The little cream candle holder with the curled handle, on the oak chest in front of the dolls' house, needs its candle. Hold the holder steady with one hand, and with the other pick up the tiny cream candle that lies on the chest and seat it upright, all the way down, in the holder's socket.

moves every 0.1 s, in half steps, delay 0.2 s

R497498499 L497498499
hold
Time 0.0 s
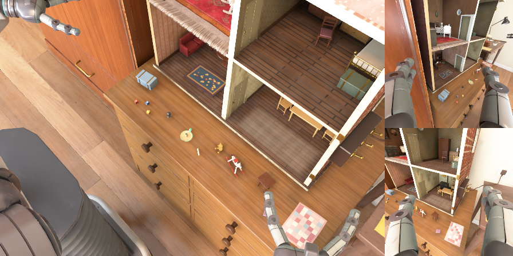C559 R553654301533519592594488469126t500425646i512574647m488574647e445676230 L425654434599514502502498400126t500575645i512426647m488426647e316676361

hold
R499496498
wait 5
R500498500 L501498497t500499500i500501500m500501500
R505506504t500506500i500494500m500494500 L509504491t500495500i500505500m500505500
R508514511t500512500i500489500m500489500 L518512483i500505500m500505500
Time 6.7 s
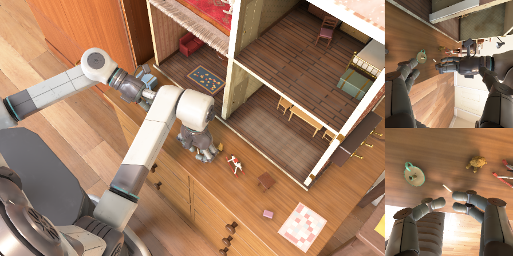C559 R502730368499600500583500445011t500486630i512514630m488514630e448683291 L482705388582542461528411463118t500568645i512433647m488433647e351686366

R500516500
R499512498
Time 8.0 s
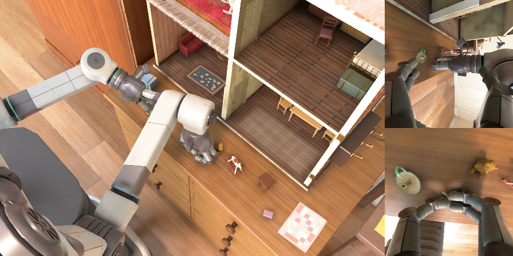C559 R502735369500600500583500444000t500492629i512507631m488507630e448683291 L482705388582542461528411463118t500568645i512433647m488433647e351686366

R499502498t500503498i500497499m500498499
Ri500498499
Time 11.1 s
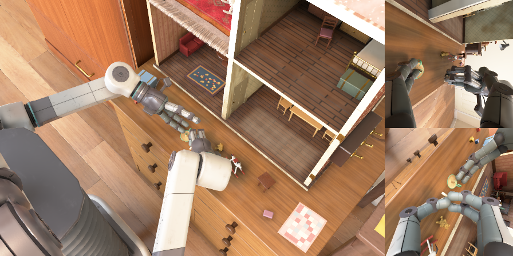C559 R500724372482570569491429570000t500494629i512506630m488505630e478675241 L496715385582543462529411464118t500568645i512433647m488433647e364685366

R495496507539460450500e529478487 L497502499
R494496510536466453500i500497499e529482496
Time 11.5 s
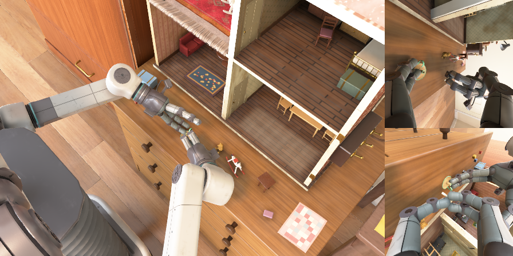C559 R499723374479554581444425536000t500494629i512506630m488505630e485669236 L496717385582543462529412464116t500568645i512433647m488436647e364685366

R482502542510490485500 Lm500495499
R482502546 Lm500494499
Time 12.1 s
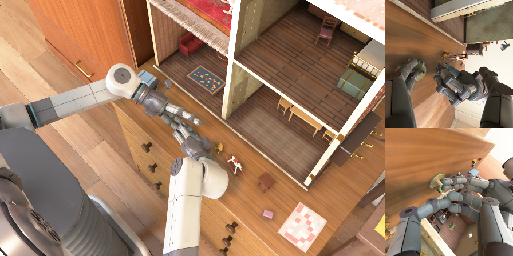C559 R496724385477545586425435514000t500494629i512506630m488505630e487671244 L496717385582543462529412464116t500568645i512433647m488436648e364685366

R497498504
Lm500491497
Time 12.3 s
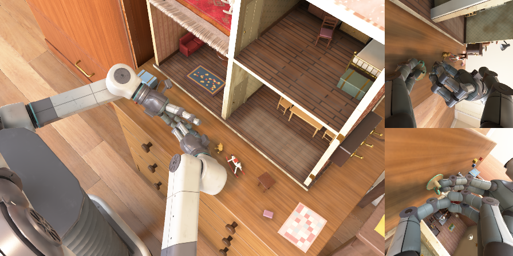C559 R495725387477545586425435514000t500494629i512506630m488505629e486673246 L496717385582543462529412464116t500568645i512433647m488436647e364685366

hold
Lm500491497
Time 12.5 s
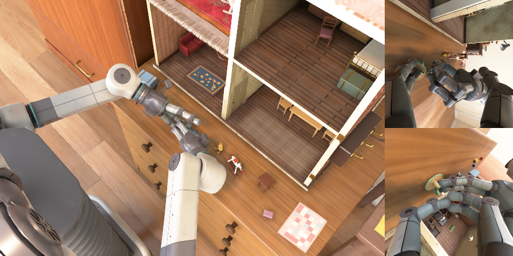C559 R495725387477545586425435514000t500494629i512506630m488505629e486673247 L496717385582543462529412464117t500568645i512433647m488435647e364685366

Lm500490497
hold
R496500502
R495504503 Lm500489497
R495506503
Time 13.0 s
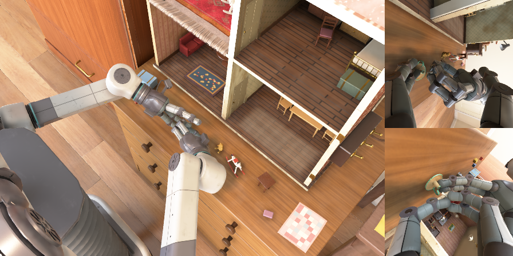C559 R495725387477545586425435514000t500494629i512506630m488505629e486673246 L496717384582543462529411464117t500568645i512433647m488435647e364685366

R496506502
R498504501 Lm500489496
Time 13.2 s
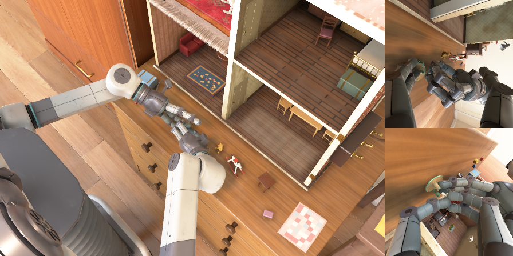C559 R494726388477545586425435514000t500494629i512506630m488505629e485673247 L496717384582543462529411464117t500568645i512433647m488435647e364685366

R500502500 Lm500488496
R499502498
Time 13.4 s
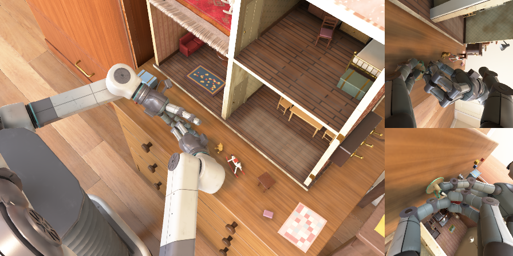C559 R494727388477545586425435514000t500494629i512506630m488505629e485673247 L496717384582543462529411464117t500568645i512433647m488434647e364685366

hold
R497500499
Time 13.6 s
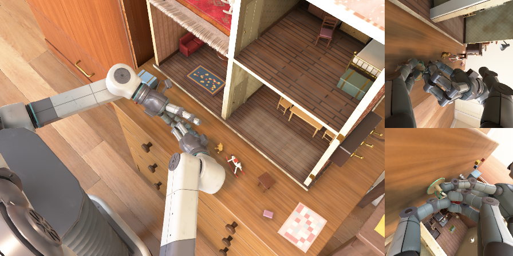C559 R494727388477545586425435514000t500494629i512506630m488505629e485673248 L497717384582543462529411464117t500568645i512433647m488434647e364685366

Lm500487495
hold
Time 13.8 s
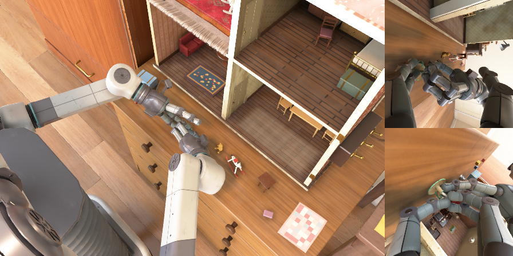C559 R494727388477545586425435514000t500494629i512506630m488505629e485673248 L497717384582543462529411464117t500568645i512433647m488434647e364685366

hold
R499498498
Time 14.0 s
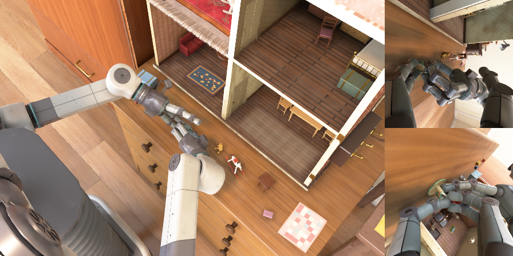C559 R494728388477545586425435514000t500494629i512506630m488505629e485673248 L497716384582543462529411464117t500568645i512433647m488434647e364685366

Lm500487496
hold
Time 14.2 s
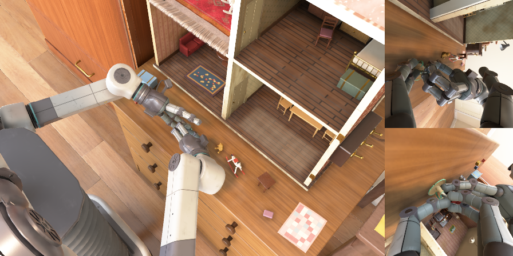C559 R494728388477545586425435514000t500494629i512505630m488505629e485673248 L497716384582543462529411464117t500568645i512433647m488434647e364685366

hold
R497498499497500499500
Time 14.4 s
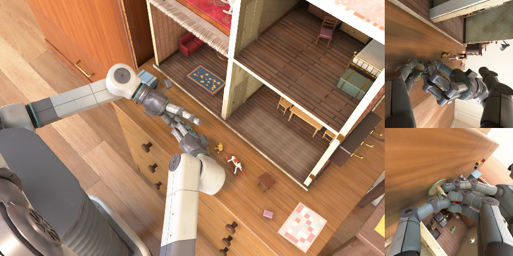C559 R494728388477545586425435514000t500494629i512506630m488505629e486673247 L497716384582542462529411464117t500568645i512433647m488434647e364685366

R499498498 Lm500487495
R500498496497500499500
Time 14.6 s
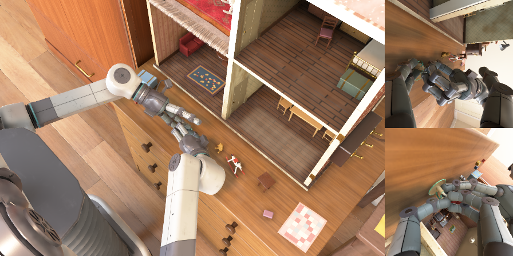C559 R494728388477545586425435514000t500494629i512506630m488505629e486673247 L497716384582542462529411464117t500568645i512433647m488434647e364685366

R500498496496500497500
R500496496496500497500 Lm500486495
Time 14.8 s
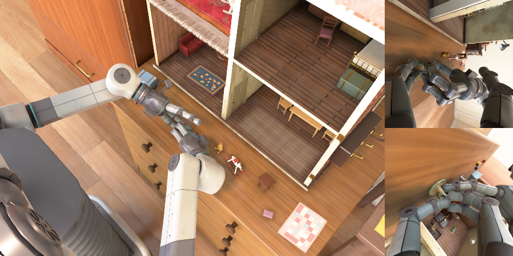C559 R494728387477546586425436515000t500494629i512506630m488505629e485673248 L497716384582542462529411464117t500568645i512433647m488434647e364685366

R500496496497500499500
R500498496496500500500 Lm500487496
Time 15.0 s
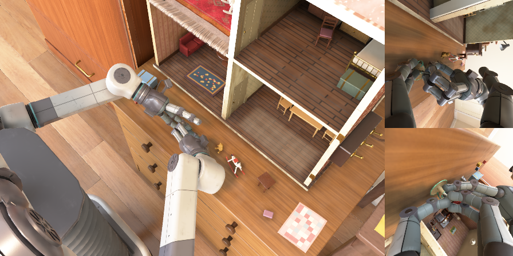C559 R494728387478548585424437516000t500494629i512506630m488505629e485673247 L497716384582543462529411464118t500568645i512433647m488433646e364685366

hold
R499498498497500499500
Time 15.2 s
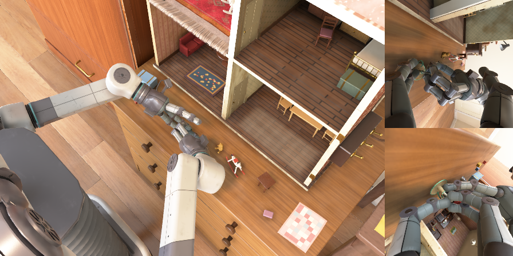C559 R495728386478549584424437517000t500494629i512506630m488505629e485673247 L496716385582543462529411464118t500568645i512433647m488433646e364685366

R499500498496500497500
R499502498496500497500
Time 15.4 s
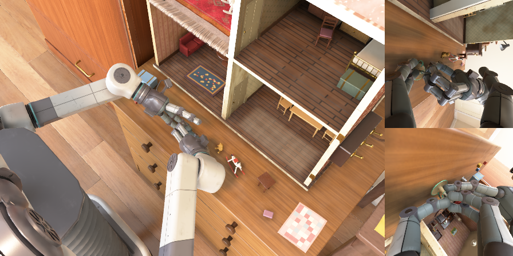C559 R495728386478550584424437517000t500494629i512506630m488505629e485673247 L496716385582543462529411464118t500568645i512433647m488433646e364685366

R500502500495500498500
R500502500
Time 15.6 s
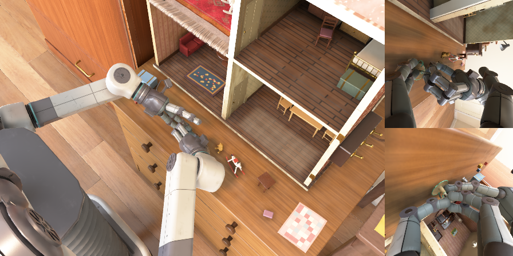C559 R495728386478551583424438518000t500494629i512506630m488505629e485674247 L496716385582543462529411464118t500568645i512433647m488433647e364685366

R499500498497500499500i500498499m500499500
R499500498497500499500t500501499
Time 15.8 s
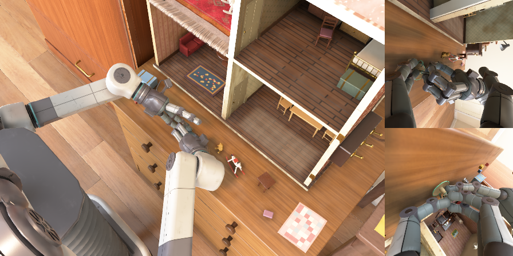C559 R495729387478553582423439519000t500494629i512506631m488505629e484674248 L496716385582543462529411464118t500568645i512433647m488433647e364685366

R499500498497500499500
Rt500502499
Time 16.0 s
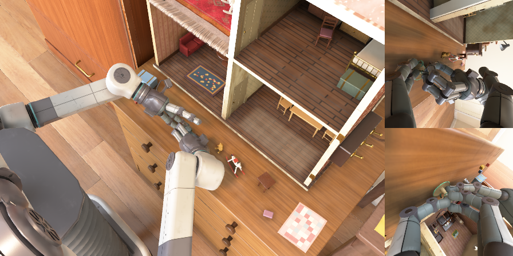C559 R495729386478554582423439520000t500494629i512506631m488505629e484674248 L496716385582543462529411464118t500568645i512433647m488433647e364685366

Ri500497498
hold
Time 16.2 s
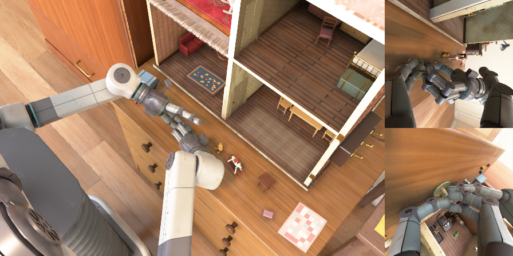C559 R495729386479554581423439520000t500494629i512506631m488504630e484674248 L496716385582543462529411464118t500568645i512433647m488433647e364685366

hold
Rt500501499i500498499
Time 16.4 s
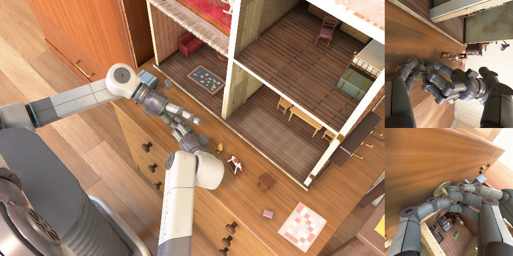C559 R495729386479554581423439520000t500494629i512506631m488505630e484674248 L496716385582543462529411464118t500568645i512433647m488433647e364685366

Rt500499500i500499500m500499500
Ri500501500m500501500
Rt500498500i500502500m500502500
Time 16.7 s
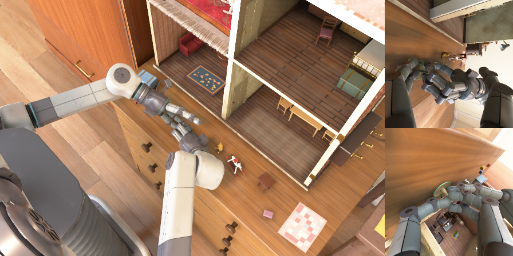C559 R495729386479554581423439521000t500494629i512506631m488505630e484674248 L496716385582543462529411464118t500568645i512433647m488433647e364685366

Rt500498500i500503500m500503500
Rt500497500i500504500m500504500
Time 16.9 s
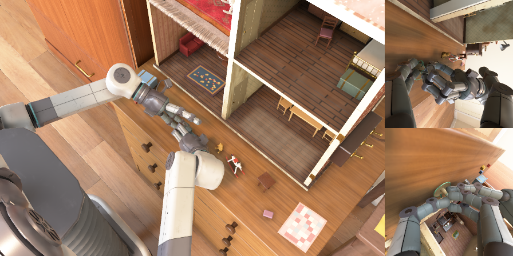C559 R495729386479554581423439521000t500493629i512506631m488504630e484674248 L496716385582543462529411464118t500568645i512433647m488433647e364685366

Rt500493500i500507500m500507501
Ri500505500
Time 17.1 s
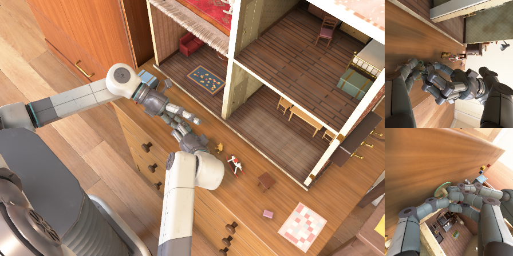C559 R495730386479555581423439521000t500492629i512508631m488506630e484674248 L496716385582543462529411464118t500568645i512433647m488433647e364685366

Rm500505501
hold
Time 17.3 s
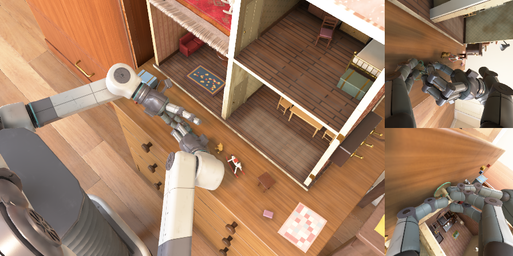C559 R495729386479554581423439521003t500489630i512511631m488509630e484674248 L496716385582543462529412464118t500568645i512433647m488433647e364685366

hold
hold
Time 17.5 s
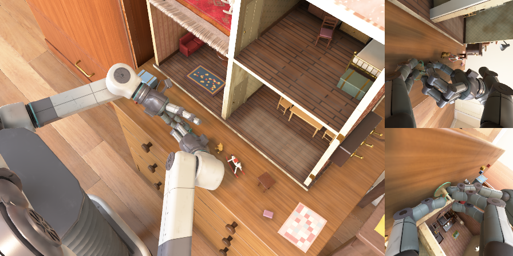C559 R495729386479554581423439521011t500485629i512514631m488513631e484674248 L496716385582543462529411464118t500568645i512433647m488433647e364685366

hold
hold
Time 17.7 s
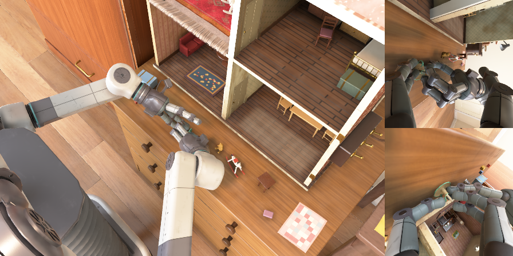C559 R495729386479554581423439521011t500485629i512514631m488514631e484674248 L496716385582543462529411464118t500568645i512433647m488433647e364685366

R498496501t500499500
R497492499 L497504499
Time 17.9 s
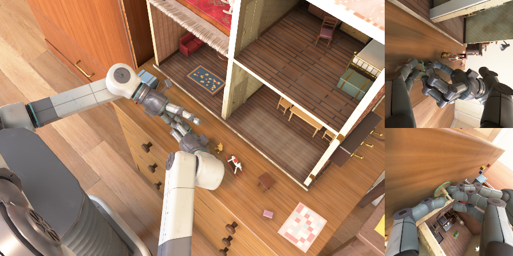C559 R495729386479554581423439521011t500485629i512514631m488514631e484674248 L496716385582543462529411464118t500568645i512433647m488433647e364685366

R498488496 L499498498
R501482493 L499492498
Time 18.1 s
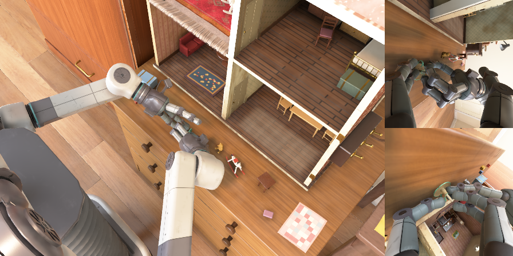C559 R495729386479554581423439521012t500485629i512514631m488514631e484674248 L496716385582543462529411464118t500568645i512433647m488433647e364685366

R502474487 L497482499m500488496
R504466482 L496472500
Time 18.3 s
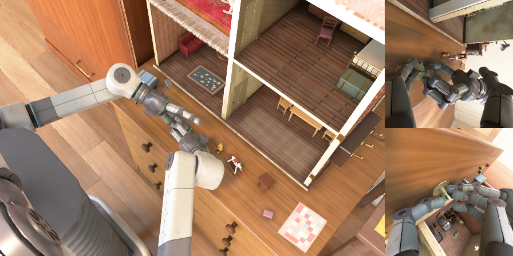C559 R495728386479555581423439521012t500485629i512514631m488514631e484674247 L497716384582543462529412464119t500568645i512433647m488431646e364685366

R505460472 L496466500m500499499
R508458459 L496460500m500509503
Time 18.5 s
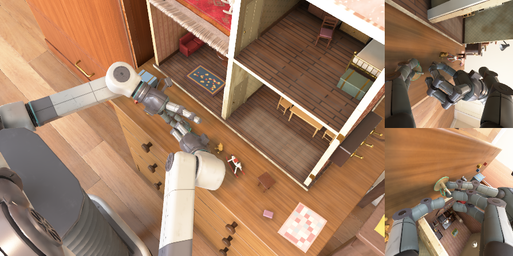C559 R495725384479554581423439521012t500484629i512514631m488514631e485673246 L497714384582543462530412464123t500568645i512433647m488423644e364685366

R510460451e511472453 L489458501m500511503e496500500
R513460443 L479458500m500509503
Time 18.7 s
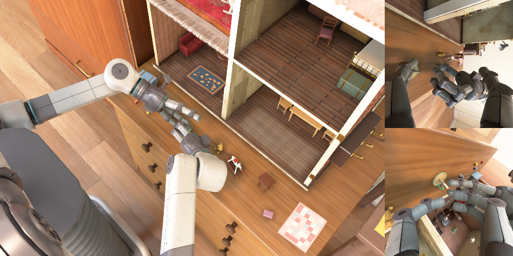C559 R496721381479555581423439521012t500484629i512514631m488514631e486671242 L496710384582543462530412464123t500568645i512433647m488422643e363686367

R513462443 L466460500
R513466443 L451462501
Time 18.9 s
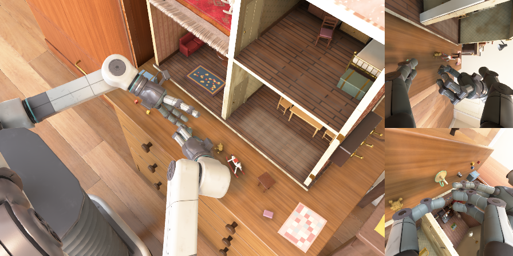C559 R498717375479555581423439521012t500484629i512514631m488514631e487668237 L495706385582543462530412464119t500568645i512433647m488430645e362686367

R510474451 L439468501
R509478459 L436474503e451500493
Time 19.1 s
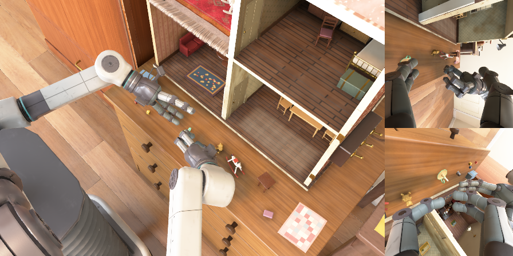C559 R499713369479554581423439521012t500484629i512514631m488514631e489663230 L491702385582543462530412464118t500568645i512433647m488432646e359686367

R506484469 L445480503e460498490
R503490480 L460486501
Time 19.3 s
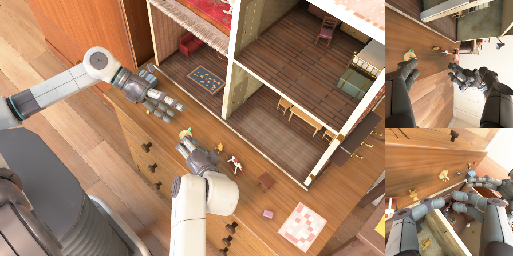C559 R501710363479554581423439521012t500484629i512514631m488514631e491658225 L484698385582543462530412464118t500568645i512433647m488433647e353686366

R501492490 L475492500
L488496499
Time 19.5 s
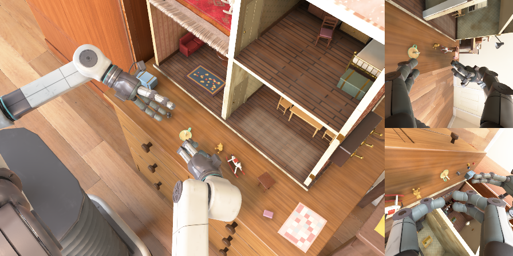C559 R502709360479555581423439521012t500484629i512514631m488514631e493654222 L479697385582543462530412464118t500568645i512433647m488433647e349686365

hold
hold
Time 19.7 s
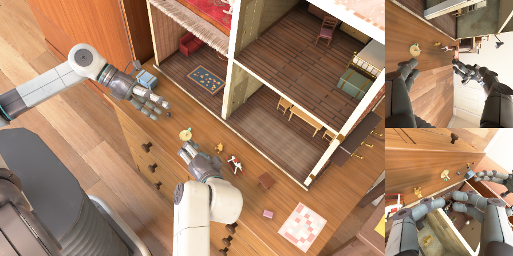C559 R502708359479554581423439521012t500484629i512514631m488514631e493653221 L477696385582543462529412464118t500568645i512433647m488433647e346685365

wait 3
R496498500
hold
hold
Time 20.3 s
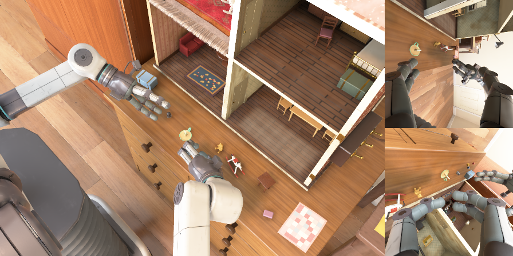C559 R502709359479554581423439521012t500484629i512514631m488514631e493653221 L477696385582543462529412464118t500568645i512433647m488433647e346685365

hold
hold
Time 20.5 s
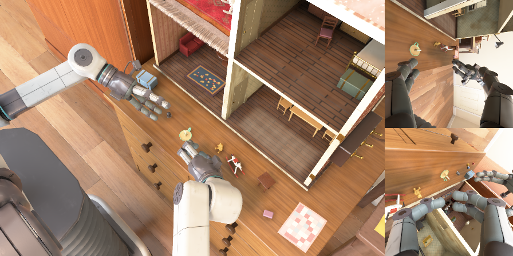C559 R502709360479554581423439520012t500484629i512514631m488514631e493653221 L477696385582543462529412464118t500568645i512433647m488433647e346685365

hold
hold
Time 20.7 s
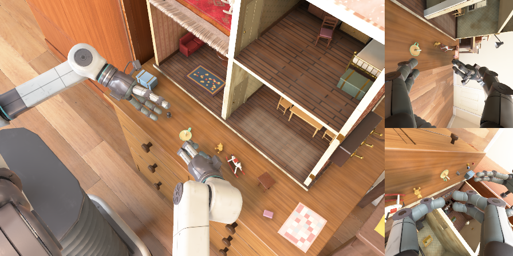C559 R502709360479554581423439520012t500484629i512514631m488514631e493653221 L477696385582543462529412464118t500568645i512433647m488433647e346685365

hold
hold
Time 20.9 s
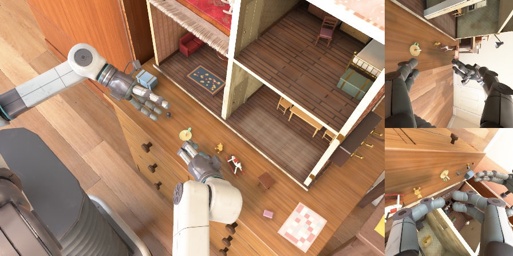C559 R502709360479554581423439520012t500484629i512514631m488514631e493653221 L477696385582543462529412464118t500568645i512433647m488433647e346685365

hold
hold
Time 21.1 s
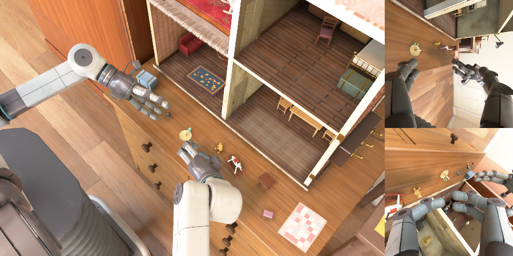C559 R502709360479554581423439521012t500484629i512514631m488514631e493653221 L477696385582543462529412464118t500568645i512433647m488433647e346685365

done
